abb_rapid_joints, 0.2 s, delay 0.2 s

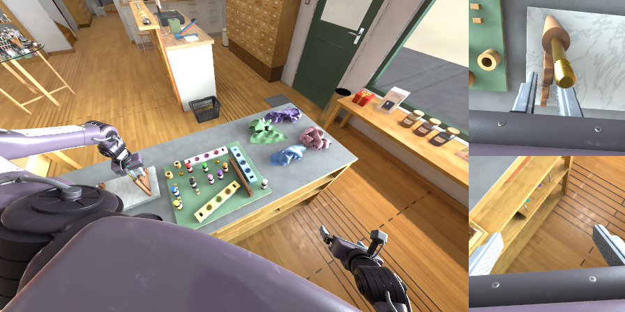R joints -46 19 7 136 -13 -49 28, 370 -259 193, 64 0 -77, 1 -100 0, 110. L joints 46 95 -85 84 -51 7 -49, 284 614 140, 1 0 -100, -76 65 0, 23. Torso joints 890. Base. Camera 121 34 794, 56 25 -79, 41 -91 0
T_ROB_R: MoveAbsJ [-45.6,18.9,7.0,135.6,-13.0,-48.9,27.9], vmax, fine, tool0;
T_ROB_R: g_MoveTo 110.0;
T_ROB_L: MoveAbsJ [46.1,94.9,-84.8,83.6,-51.4,7.3,-49.2], vmax, fine, tool0;
T_ROB_L: g_MoveTo 22.6;
Set_torso [890.3];
Set_base [0.0,0.0,0.0];

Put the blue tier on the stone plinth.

T_ROB_R: MoveAbsJ [-45.4,19.0,7.0,135.5,-13.0,-49.1,27.9], vmax, fine, tool0;
T_ROB_L: MoveAbsJ [49.5,97.2,-77.9,90.3,-61.5,4.5,-45.9], vmax, fine, tool0;
T_ROB_L: g_MoveTo 57.6;
